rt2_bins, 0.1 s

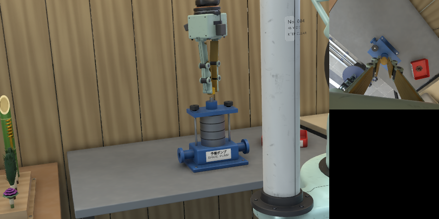R 860 2 277, -2 0 -100, 60 -80 -1, 26. Camera -583 512 536, 95 -23 -21, -24 -97 -6

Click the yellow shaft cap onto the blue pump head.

0 128 128 127 128 128 128 231
